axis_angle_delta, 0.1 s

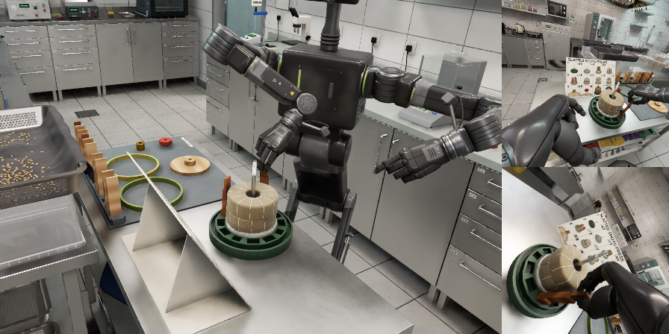R 389 -35 178, 16 -35 -92, 99 -1 17, 3, tips 16 37 124, 25 55 126, 6 56 126, -10 43 56, -22 42 51. L 431 318 292, -35 -62 -70, -87 49 0, 43, tips 15 -7 124, 15 -86 125, 6 -44 74, -10 -40 66, -22 -39 59. Base. Camera 1427 405 741, -81 -38 -45, -45 89 5

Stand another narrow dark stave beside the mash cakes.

right position: 1.2 0.9 -0.3; rotation: -0.62 0.78 0.00 5.9; gripper: 0.0; thumb: 0.3 2.2 -0.9; index: -0.3 -1.1 -0.5; middle: -0.1 -1.1 -0.5; ring: 0.0 0.0 0.0; little: 0.1 0.0 0.0
left position: 0.0 0.0 0.0; rotation: 0.82 0.57 -0.04 0.1; gripper: 4.3; thumb: 0.0 0.0 0.0; index: 0.0 0.0 0.0; middle: 0.0 0.0 0.0; ring: 0.0 0.0 0.0; little: 0.0 0.0 0.0
base: 0.0 0.0 0.0
